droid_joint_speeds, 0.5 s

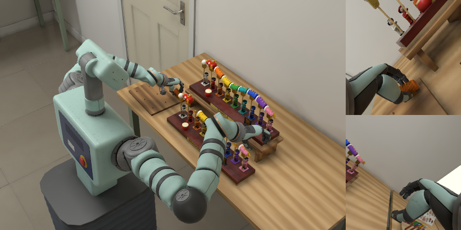R joints 102 122 -81 139 85 -78 92, 398 -402 363, 32 -12 -94, 88 -32 34, 39, tips 12 14 104, 20 65 105, 6 65 105. L joints 57 65 -74 93 35 -42 85, 589 294 46, 24 -2 -97, -97 6 -24, 20, tips 13 -23 104, 20 -55 105, 5 -57 105. Torso joints 297. Base. Camera -403 -1031 1381, 44 60 -67, 80 -60 -2

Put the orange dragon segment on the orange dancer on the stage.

[0.00, 0.00, 0.00, 0.00, 0.00, 0.00, 0.00, 0.51, 0.000, 0.000, 0.000, 0.000, 0.000, 0.000, 0.000, 0.000, 0.000, 0.05, 0.05, 0.00, 0.06, 0.09, -0.04, -0.03, 0.95, 0.001, -0.007, 0.000, -0.001, 0.003, 0.000, 0.000, 0.002, 0.000, 0.000, 0.000, 0.000, 0.000]
